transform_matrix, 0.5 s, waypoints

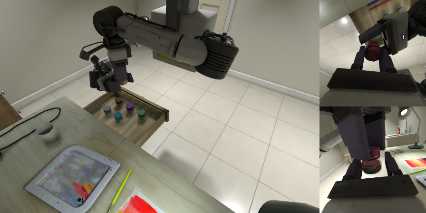R 495 29 291, -2 95 30, 100 2 1, 58. L 495 19 331, 0 0 -100, -54 -84 0, 38. Base. Camera 839 443 661, -59 -42 -69, -58 82 0
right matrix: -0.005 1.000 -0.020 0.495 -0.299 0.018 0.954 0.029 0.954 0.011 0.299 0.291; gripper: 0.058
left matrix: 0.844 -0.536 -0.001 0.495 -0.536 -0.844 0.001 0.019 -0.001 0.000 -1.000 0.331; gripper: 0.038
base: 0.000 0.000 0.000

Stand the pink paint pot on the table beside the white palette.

right matrix: -0.004 1.000 -0.024 0.500 -0.299 0.022 0.954 -0.054 0.954 0.011 0.299 0.297
left matrix: 0.851 -0.525 0.000 0.504 -0.525 -0.851 0.000 0.017 0.000 0.000 -1.000 0.327; gripper: 0.000
